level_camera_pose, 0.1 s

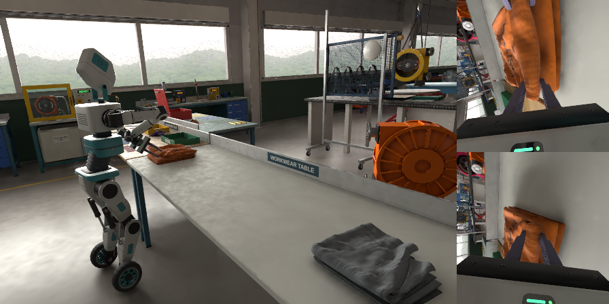R -557 537 2118, 65 62 43, -52 78 -34, 38. L -658 536 2272, 65 63 43, -52 78 -34, 38. Base. Camera 1417, -1 25 97, 100 5 0
R361634779565562543448578466038 L336634818565563543448578466038 B500500500

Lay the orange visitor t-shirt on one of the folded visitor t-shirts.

R358633778564564542446577465038 L333633817564565542446576465038
